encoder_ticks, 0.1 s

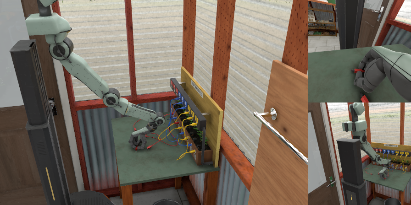R joints 8 32 34 1 -110 -142, 455 -89 1, -25 -33 -91, -79 61 0, 2, tips 22 39 129, 24 69 131, 8 52 89, -13 48 80. Torso joints 832. Base. Camera 287 -1622 1121, 17 88 -45, 98 -20 -2
2138,2415,2436,2056,800,436,2,22,39,129,24,69,131,8,52,89,-13,48,80,832,0,0,2048

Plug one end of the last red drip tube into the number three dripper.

2138,2416,2435,2056,801,436,0,22,43,128,25,65,130,8,53,89,-13,48,80,832,0,0,2048
